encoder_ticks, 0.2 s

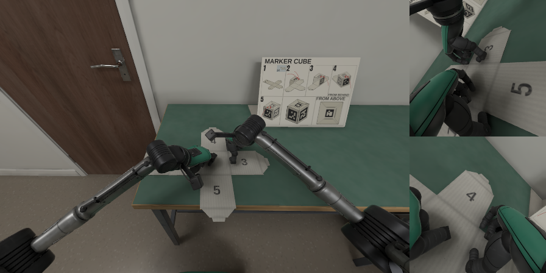R joints 46 29 -44 105 26 -87 42, 533 -98 799, -12 -1 -99, 99 7 -12, 27, tips 17 17 107, 16 75 107, 6 43 74, -10 40 66, -21 39 60. L joints 36 32 -47 117 35 -65 12, 462 3 800, 8 -8 -99, -70 71 -12, 28, tips 18 -17 107, 16 -76 108, 6 -44 74, -10 -41 66, -21 -39 60. Torso joints 206. Base. Head 0 34. Camera 161 0 1258, 72 0 -69, 0 -100 0
2568,2377,1542,3242,2341,1059,2528,27,17,17,107,16,75,107,6,43,74,-10,40,66,-21,39,60,2462,2414,1516,3384,2447,1304,2184,28,18,-17,107,16,-76,108,6,-44,74,-10,-41,66,-21,-39,60,206,0,0,2048,2049,2434

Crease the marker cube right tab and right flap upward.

2606,2328,1530,3163,2335,1074,2510,28,17,17,107,15,78,108,6,43,74,-10,41,66,-21,39,60,2483,2419,1531,3335,2490,1330,2142,27,15,-18,107,16,-76,108,6,-44,74,-10,-41,66,-21,-39,60,206,0,0,2048,2050,2434
